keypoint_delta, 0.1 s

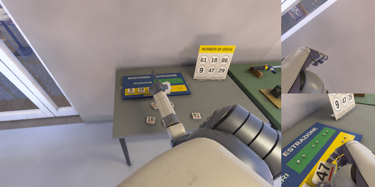R 145 639 638, -21 78 59, 95 0 33, 29, tips 15 17 124, 15 76 125, 6 45 63, -10 43 56, -22 42 51. L -341 118 259, 62 -11 78, 79 4 -62, 96, tips 15 12 123, 21 -106 124, 4 -106 125, -13 -107 122, -28 -104 102. Base. Head -40 48. Camera 712, 0 74 67, 100 0 0

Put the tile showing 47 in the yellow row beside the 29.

R498506513536500516510500495t501515498i502486498m500500500r500500500l500500500 L500500500
